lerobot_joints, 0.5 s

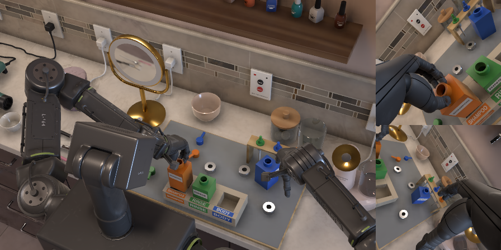R joints 136 76 -124 134 88 -58 30, 420 -219 1134, 0 0 -100, 87 50 0, 81, tips 13 -11 103, 20 89 104, 5 90 105, -8 33 56, -18 33 51. L joints 110 38 -119 136 49 -70 101, 424 82 1023, 0 0 -100, -99 15 0, 19, tips 13 -21 104, 21 -52 105, 5 -54 104, -8 -36 47, -18 -35 42. Torso joints 777. Base. Camera -331 -415 2192, 57 34 -75, 46 -89 -6
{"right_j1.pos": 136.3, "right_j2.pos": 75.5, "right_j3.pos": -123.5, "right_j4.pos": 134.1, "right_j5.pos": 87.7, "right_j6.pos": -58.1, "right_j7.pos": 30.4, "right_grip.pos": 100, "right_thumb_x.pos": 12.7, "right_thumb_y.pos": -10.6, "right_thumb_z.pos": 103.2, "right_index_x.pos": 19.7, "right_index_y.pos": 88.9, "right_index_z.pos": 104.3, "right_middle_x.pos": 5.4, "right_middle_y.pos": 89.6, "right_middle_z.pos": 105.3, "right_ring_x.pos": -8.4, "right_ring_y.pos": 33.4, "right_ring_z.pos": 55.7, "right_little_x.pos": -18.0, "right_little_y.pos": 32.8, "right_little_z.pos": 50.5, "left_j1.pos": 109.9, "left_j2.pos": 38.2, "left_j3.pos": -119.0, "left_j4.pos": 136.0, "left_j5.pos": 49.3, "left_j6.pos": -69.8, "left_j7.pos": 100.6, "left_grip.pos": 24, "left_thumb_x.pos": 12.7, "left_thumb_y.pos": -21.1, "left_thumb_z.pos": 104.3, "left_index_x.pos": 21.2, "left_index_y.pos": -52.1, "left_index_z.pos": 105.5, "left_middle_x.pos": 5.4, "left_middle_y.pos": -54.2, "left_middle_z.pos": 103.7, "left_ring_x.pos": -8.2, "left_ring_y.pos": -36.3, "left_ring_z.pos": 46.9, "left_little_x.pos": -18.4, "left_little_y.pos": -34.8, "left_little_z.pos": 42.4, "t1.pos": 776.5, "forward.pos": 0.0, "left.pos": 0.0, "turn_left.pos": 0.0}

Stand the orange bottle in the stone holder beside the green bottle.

{"right_j1.pos": 136.4, "right_j2.pos": 75.5, "right_j3.pos": -123.4, "right_j4.pos": 134.1, "right_j5.pos": 87.9, "right_j6.pos": -58.2, "right_j7.pos": 30.4, "right_grip.pos": 100, "right_thumb_x.pos": 12.5, "right_thumb_y.pos": -10.3, "right_thumb_z.pos": 103.3, "right_index_x.pos": 19.8, "right_index_y.pos": 89.0, "right_index_z.pos": 104.3, "right_middle_x.pos": 5.5, "right_middle_y.pos": 89.6, "right_middle_z.pos": 105.3, "right_ring_x.pos": -8.5, "right_ring_y.pos": 33.8, "right_ring_z.pos": 55.9, "right_little_x.pos": -17.8, "right_little_y.pos": 32.9, "right_little_z.pos": 50.5, "left_j1.pos": 111.8, "left_j2.pos": 34.6, "left_j3.pos": -122.6, "left_j4.pos": 136.0, "left_j5.pos": 47.6, "left_j6.pos": -71.0, "left_j7.pos": 107.1, "left_grip.pos": 6, "left_thumb_x.pos": 15.0, "left_thumb_y.pos": -35.0, "left_thumb_z.pos": 101.4, "left_index_x.pos": 18.7, "left_index_y.pos": -40.6, "left_index_z.pos": 101.6, "left_middle_x.pos": 5.2, "left_middle_y.pos": -53.5, "left_middle_z.pos": 103.0, "left_ring_x.pos": -8.2, "left_ring_y.pos": -36.4, "left_ring_z.pos": 46.9, "left_little_x.pos": -18.1, "left_little_y.pos": -34.9, "left_little_z.pos": 42.4, "t1.pos": 775.6, "forward.pos": 0.0, "left.pos": -0.1, "turn_left.pos": 0.0}
